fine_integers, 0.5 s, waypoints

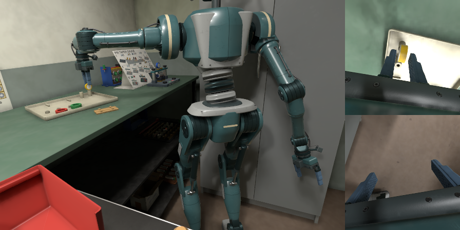R -155 -444 494, -27 -21 -94, -96 -5 29, 110. L 347 636 988, 0 0 -100, -78 -62 0, 26. Base. Camera -870 368 1181, 93 -16 -34, -19 -98 -5
-15549,-44425,49378,20538,-18903,-835,11000,34705,63555,98828,28243,-13681,41,2600,0,0,0

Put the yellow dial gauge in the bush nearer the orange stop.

-15554,-44422,49386,20538,-18903,-834,11000,34748,63572,97173,28247,-13684,51,2600,-12,-6,1
